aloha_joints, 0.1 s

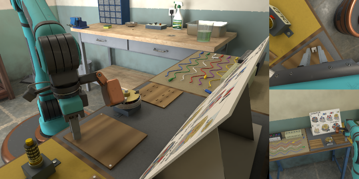R joints 27 4 103 0 73 -87, 623 -285 25, 0 0 -100, -87 49 0, 25. Camera 1003 -559 371, -49 75 -45, 85 53 -3
[0.470, 0.075, 1.795, 0.005, 1.266, -1.527, 0.22]

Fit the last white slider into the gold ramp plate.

[0.471, 0.076, 1.795, 0.005, 1.266, -1.527, 0.08]
